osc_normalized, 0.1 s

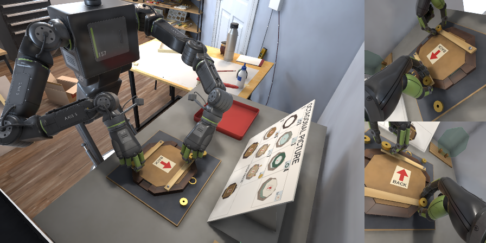R 457 -201 55, 0 0 -100, 99 -16 0, 28, tips 15 25 124, 24 69 126, 6 68 125, -10 40 66, -21 39 60. L 579 -40 54, 0 0 -100, 0 100 0, 28, tips 15 -25 125, 24 -68 125, 7 -68 125, -10 -40 66, -22 -39 60. Base. Camera 876 -457 632, -50 59 -64, 75 67 4

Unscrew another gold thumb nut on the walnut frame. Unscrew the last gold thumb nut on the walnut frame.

[0.000, 0.000, 0.000, 0.000, 0.000, 0.000, 0.45, 0.005, 0.017, 0.000, 0.000, -0.018, -0.003, 0.003, -0.011, 0.000, 0.000, 0.000, 0.000, 0.000, 0.000, 0.000, 0.000, 0.000, 0.000, 0.000, 0.000, 0.000, 0.45, 0.001, -0.016, 0.000, 0.000, 0.013, 0.000, 0.000, 0.016, 0.000, 0.000, 0.000, 0.000, 0.000, 0.000, 0.000, 0.000, 0.000, 0.000]
